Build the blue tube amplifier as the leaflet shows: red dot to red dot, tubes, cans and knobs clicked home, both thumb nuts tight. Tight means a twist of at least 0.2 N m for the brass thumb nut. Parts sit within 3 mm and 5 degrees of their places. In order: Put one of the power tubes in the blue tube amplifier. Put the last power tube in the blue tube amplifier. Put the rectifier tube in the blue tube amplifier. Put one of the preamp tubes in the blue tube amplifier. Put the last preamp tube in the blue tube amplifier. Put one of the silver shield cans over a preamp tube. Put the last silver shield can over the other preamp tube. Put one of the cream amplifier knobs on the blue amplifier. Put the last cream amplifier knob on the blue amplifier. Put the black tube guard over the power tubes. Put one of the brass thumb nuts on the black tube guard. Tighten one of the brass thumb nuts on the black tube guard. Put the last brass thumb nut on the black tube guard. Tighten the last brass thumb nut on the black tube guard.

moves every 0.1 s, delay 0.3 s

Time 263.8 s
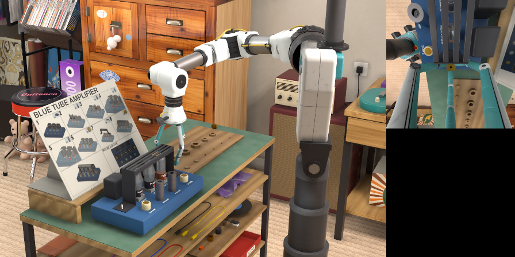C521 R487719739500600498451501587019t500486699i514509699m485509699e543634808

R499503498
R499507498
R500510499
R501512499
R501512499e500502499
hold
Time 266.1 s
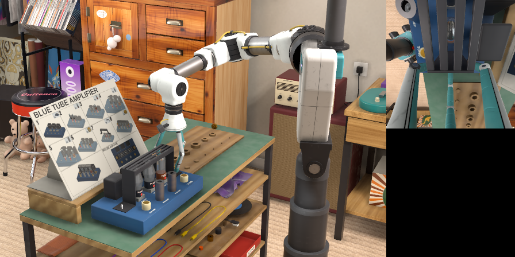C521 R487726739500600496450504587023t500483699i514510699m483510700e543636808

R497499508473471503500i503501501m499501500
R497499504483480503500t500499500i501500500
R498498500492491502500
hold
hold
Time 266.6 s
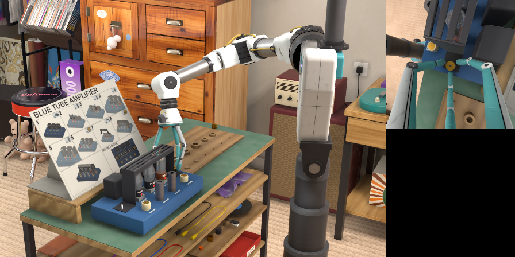C521 R486726740509591461430534563033t500478700i519512700m480511700e554640813

Ri503499501
R501499498t500502500i502498501m502499500
Rt500505500i498497501m505498500
R502499498501501499500t500505500i497496500m505498500
R501499498501502499500t500505500i496497500m501500500
R501499499501505498500t500503499i497498499m504497498
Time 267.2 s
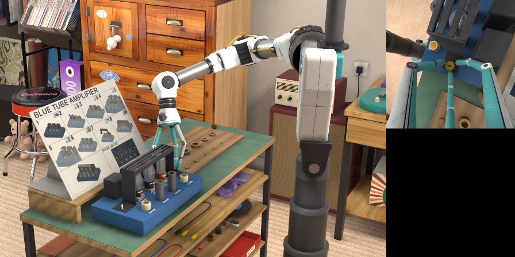C521 R486726740510590458428535560029t500479700i517511700m481511700e555640813

R501499499501521494500t500507497i491495496m511493496
R502499500502542487500t500509496i489494495m514492495
R503499500502559482500t500511496i488494495m514492495
R504499499501568480500t500509498m513493496
R506499498500569484500t500506499i488495496m513492495e527490513
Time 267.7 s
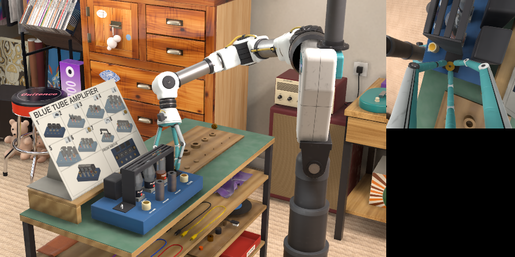C521 R486726740508591458437537568021t500482699i513507699m484509699e555640813

R507499497499567491500m513491495e532486515
R507499496499564496500t500507498i486495495m515489494e531485514
R507499495499560499500t500509497i484495494m516488493
R506499494499557500500t500510496i482494493m518487492
R505499493498558498500e513509502
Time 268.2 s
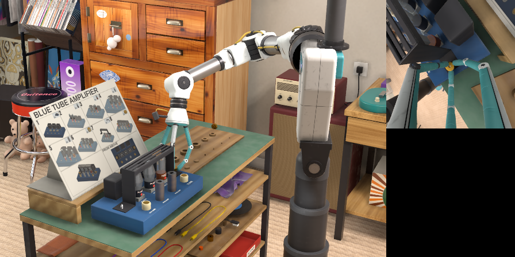C521 R487726740486591461529542586017t500487697i513505698m486510699e566636819

R504499493494562495500m518486492e510523497
R502499494489567493500i481494493m517486492e507528495
R501499495484571492500
R501499495480573492500
R500499495478574492500i481496494m516485492
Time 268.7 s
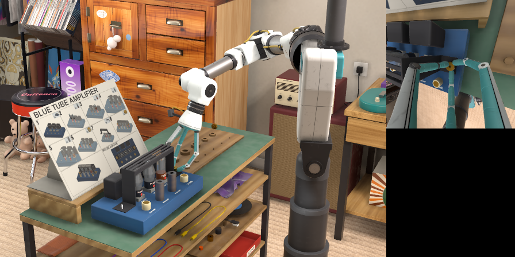C521 R487726740465591477580542543016t500488697i514504698m487510699e571637820

R500499496480565494500
R499499497486545496500i480497494m515484492
hold
R499500498
Ri479499494m515483492
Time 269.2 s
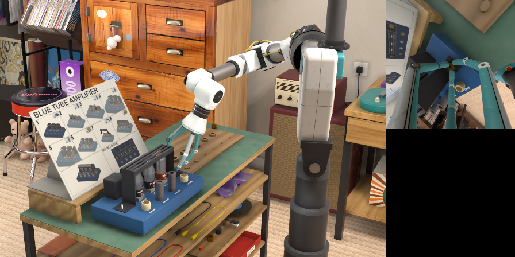C521 R487725740458590491581532451016t500489696i514504697m487511699e570647817

R499500498499501500500
hold
Rt500508498i478500494m515482492
Rt500505499i487499497m509489496
R499500499500499500500t500501500i498500500m502498500
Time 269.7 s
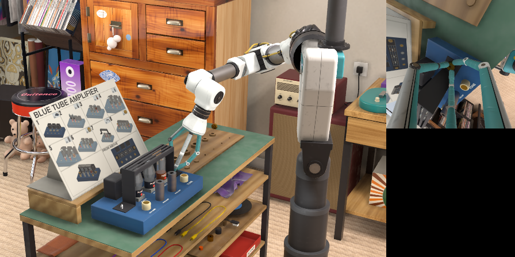C521 R487725740458591493573529439016t500489696i514504697m487511699e569649816

R499501498500498500500t500499500i501500500m500501500
R499501499501497500500t500498500i501501500m499501500
R499501499503488500500t500497500i501501500m498501499
R499501500509469502500t500496500i501501500m497501499e506486507
R499501501516449504500t500495501i501501500
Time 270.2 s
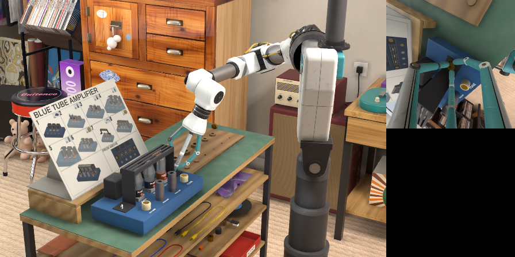C521 R487725740458590493574530440019t500489696i517505698m486512699e569649816

R500500502520435506500t500496501
R500499502520430507500t500497501
R500499502517431508500t500499500e507478508
R499499502514433508500i500501500m499500500
R497498503508437507500t500498501i501503501m498499501
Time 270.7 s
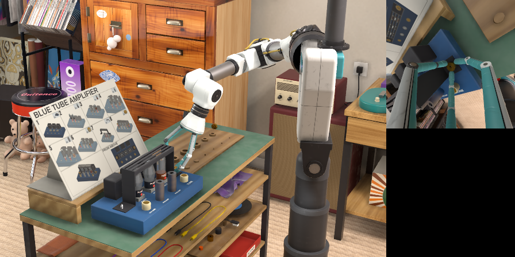C521 R487726740461591484592540502026t500483697i518506698m483513698e571643818

R496498503504440504500
R495498503501441502500
R494499502500439501500t500498501i501502500m499500500
R494499500499437501500t500497501i501502500m499500500
R494498499500433506500t500497501i501502501
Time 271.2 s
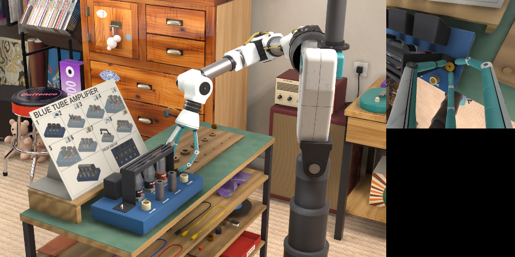C521 R487726740476591466554541574029t500481698i519509699m481512699e570639819

R496497498500430513500
R498498498499428519500
R499498498497428522500e482504491
R499498498497445518500t500499500
R499498499498466511500
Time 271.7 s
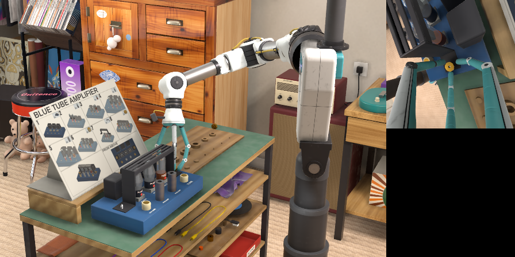C521 R486726740502591458481542589033t500478699i521511700m480512699e561643815

R501499499
Ri502500500
hold
Ri503500500
Rt500501500i500498500m501499500
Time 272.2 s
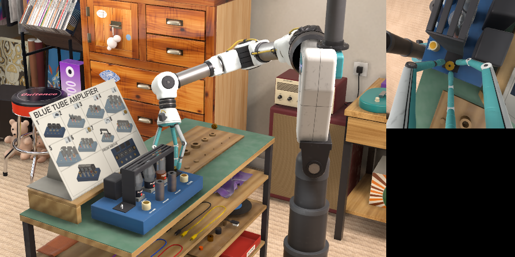C521 R486726740510590459428535560033t500477699i518512699m480512699e556644812

R501499498500501500500t500504500i497497500m504497500
R501499498500502499500
R501499499501503499500t500504500i497497500m504497500
R501499499501504499500t500504500i497498500m499500500
R501499499502520494500m499500500
R502499499502541487500t500501500i497499499m504498499
R503499500502559482500t500506498i491495497m511493497
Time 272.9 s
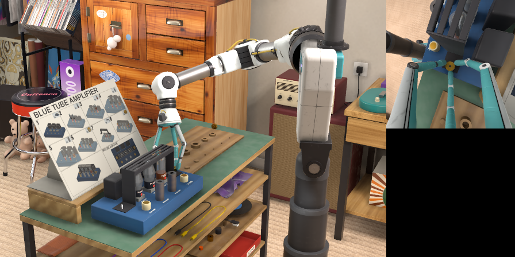C521 R486726740510590458429536561025t500481699i515509699m483510700e556644812

R504499500501568480500
R505499498500570484500t500508497i490495496m511493496
R506499497499569490500t500509497i488494495m512492495
R507499496499566496500t500507498i489495496m512492495
R508499495499562499500t500507498i488495495m514491494
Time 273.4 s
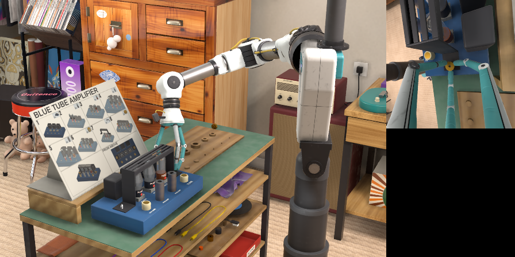C521 R486726740500591458486542590020t500484698i513506699m485509699e562642816

R507499493499559500500t500507498i486495495m515490494
R505499493497560498500t500508498i485494495m516489494e515511501
R503499493493564495500t500509497i483493494m517488493e511524496
R502499494488569493500t500510497i481493493m518487492e507529493
R501499494483572492500
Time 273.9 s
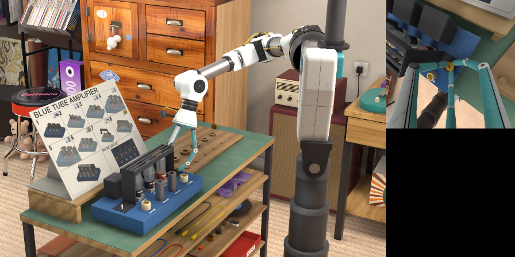C521 R487726740471591470562542567017t500486697i513505698m486510699e572640820

R500499495480573492500
R500499495478574492500i479494492m516484492
R500499496481562494500
R500499497488541496500i478497493m514482493
hold
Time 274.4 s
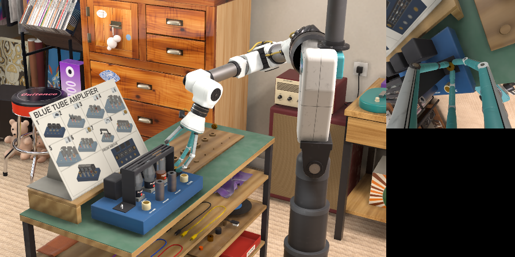C521 R487726740459590486591538481016t500489696i515502698m490513699e573650816

Ri477499493m512481493
R499500499
R499500499499501500500i476500493m513480492
hold
hold
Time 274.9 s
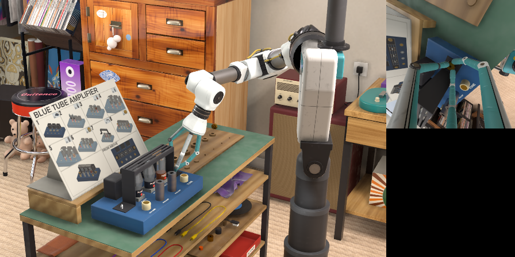C521 R487725740458591493573529439015t500489696i515501698m490513699e572654814

hold
R499500499500499500500t500504499i488499497m507490496
R499500499500498500500t500499500i500500501m501500500
R499500499501497500500i501500500m499500500
R499501499502493500500t500498500i501501500m498500500
R499501500508475501500t500497500i500501499m498500499
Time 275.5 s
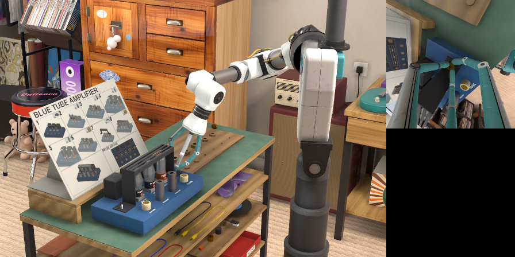C521 R487725740458590493573529438016t500489696i515502698m489513699e572654815

R499501501514454503500t500496501i501502500m497501500
R499500502519438505500t500491502i502505500m494501500
R499500502520431507500t500488503i503508501m494500501
R500499502518430508500t500488503i502508501m495498500e505473510
R499499502515430508500t500496502i501504501
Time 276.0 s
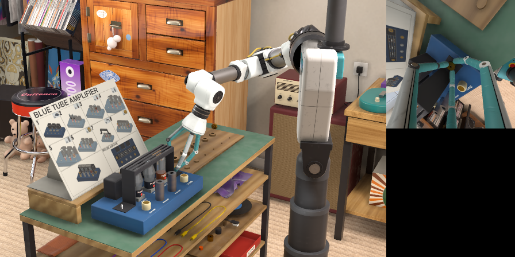C521 R487726739459590490584534458021t500487696i519504698m487514699e572652815

R498498503510433507500t500501500i500501500
R497499503505437505500t500503500
R495498503501439503500
R494498503500438502500
R493498501499435501500
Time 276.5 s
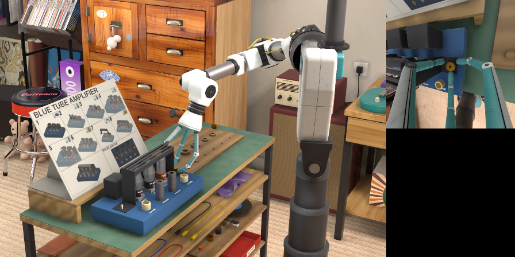C521 R487726740469591473571541556035t500476699i521512699m480512699e573643819

R494498499500431506500
R496498498500428513500
R498498498499427519500
R499498498497428522500
R499498498497445518500
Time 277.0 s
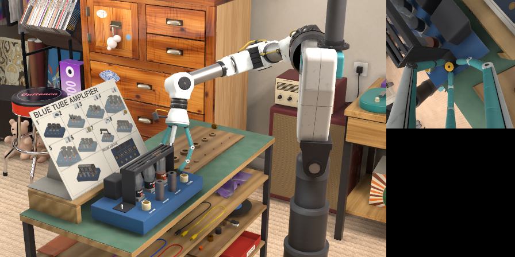C521 R486726740498591458501542591034t500477700i520512699m480512699e563648814

R500499499498466511500
hold
hold
Ri502499501
R500499498
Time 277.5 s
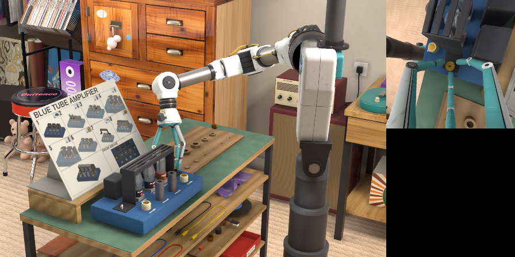C521 R486726740510590458430536562033t500477700i519513699m480512699e558650811

Rt500502500i501498501m500499500
R500499498501501500500t500505500i497496500m503498500
R501499498501502500500t500505500i496496500
R501499498501503499500t500505500i496497500m504498500
R501499499501504499500t500501500i499500500m500500501
R501499499501520493500t500505498i495497498m506497498e506495505
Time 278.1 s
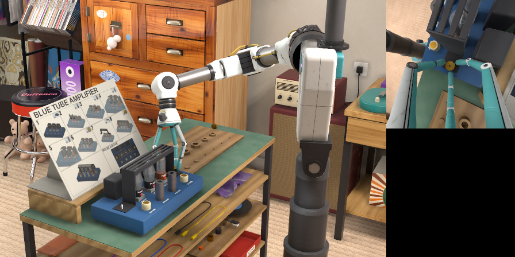C521 R486726740510590458428535560030t500479700i518511700m481511699e557650811

R502499499502541487500t500509497i489494496m511493496
R503499500502559482500t500508498i492495497m509494497
R504498499501569480500t500509498i491496497m509493497
R505499499500570484500t500510497i489494496m511492496
R506499498499569490500i488494495m512491495
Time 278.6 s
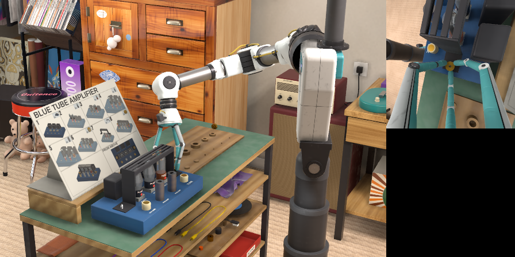C521 R486726740508591458443538573022t500482699i513507699m484510699e558649812

R508500496499566496500m512492495
R508499495499563499500t500507498i488495496m514491495
R507499493499561500500t500508497i486494495m515491494e523500506
R505499493497562498500t500509497i485493494m516490494e516513499
R504499493493565495500t500510496i483493493m517488493e509520495
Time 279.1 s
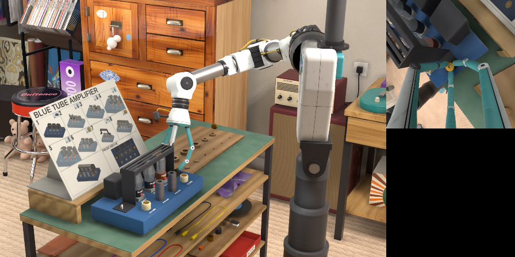C521 R487726740482591462538541583017t500487698i512505698m485510699e572644818

R502499494487569493500t500510497i481492493m517487493
R501499495483572491500i480493493m516486493
R501499495480573492500
R500499495478573493500i479495493m514485493
R500499496482560495500
